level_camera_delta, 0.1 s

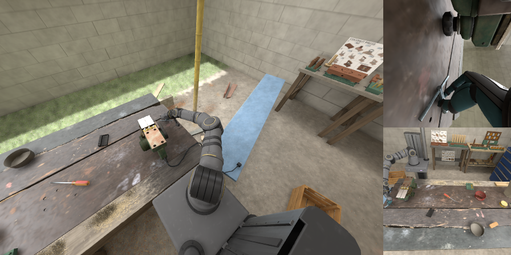R -206 746 690, -9 79 60, -100 -6 -7, 1, tips 12 28 105, 13 46 106, 5 37 54. Base. Head -38 52. Camera 1559, 0 78 62, 100 0 0

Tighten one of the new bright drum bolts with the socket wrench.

R500486500500500500499t503510497i502490496m500501498 B500500500 E500500
